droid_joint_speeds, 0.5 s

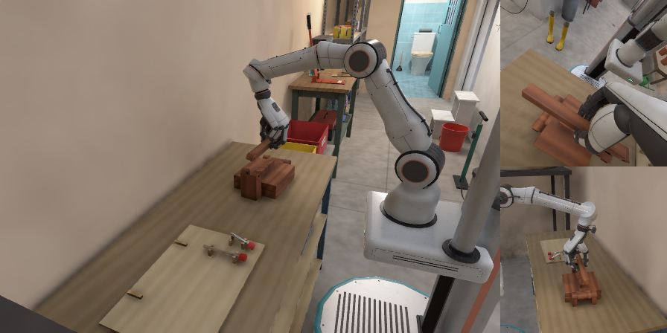R joints 19 30 77 -39 111 136, 598 -213 188, 32 -7 -94, -93 16 -33, 24, tips 22 44 176, 34 89 178, 10 90 178, -14 61 79, -31 60 72. Torso joints 460. Base. Camera 257 953 710, 30 -83 -47, -94 -33 -3

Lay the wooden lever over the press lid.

[-0.01, 0.02, 0.09, 0.09, -0.17, 0.10, 0.93, 0.000, 0.000, 0.000, 0.000, 0.000, 0.000, 0.000, 0.000, 0.000, 0.000, 0.000, 0.000, 0.000, 0.000, 0.000, 0.000, 0.000, 0.000, 0.000]
